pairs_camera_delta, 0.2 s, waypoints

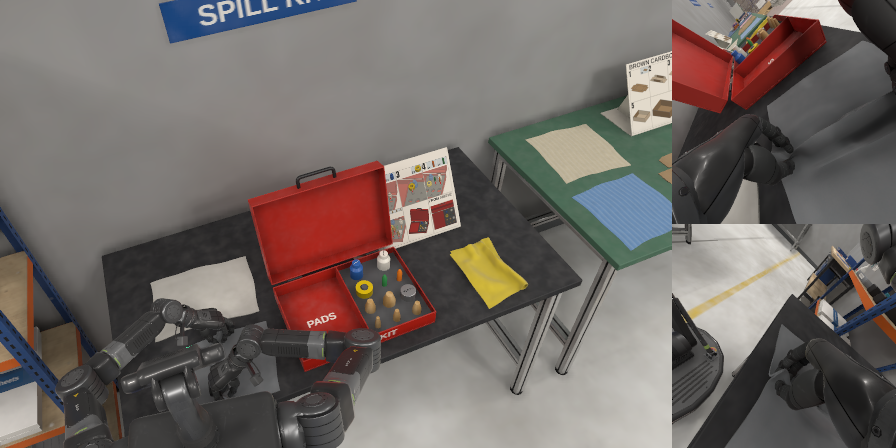R -312 494 1597, 4 70 72, -92 30 -24, 2, tips 16 42 122, 24 60 125, 6 57 124, -10 43 56, -22 42 51. L -371 361 1731, 6 69 72, -92 31 -22, 20, tips 15 -36 125, 24 -60 126, 7 -82 125, -10 -40 66, -21 -39 60. Base. Camera 1484, -5 -70 -71

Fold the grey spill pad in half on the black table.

R: position x=+3 y=+2 z=+3 rotation rx=+0.1 ry=+0.4 rz=-0.4 grip=-2 thumb thumb_x=+1 thumb_y=+8 thumb_z=-3 index index_x=-1 index_y=-8 index_z=-2 middle middle_x=+0 middle_y=-7 middle_z=-3 ring ring_x=+0 ring_y=+0 ring_z=+0 little little_x=+0 little_y=+0 little_z=+0 | L: position x=-2 y=+4 z=+2 rotation rx=-0.3 ry=-0.2 rz=+0.3 grip=-16 thumb thumb_x=+0 thumb_y=-4 thumb_z=+0 index index_x=+0 index_y=+2 index_z=-1 middle middle_x=+0 middle_y=+0 middle_z=+0 little little_x=+1 little_y=+0 little_z=+0 | base forward=+0 left=+0 turn_left=+0.0
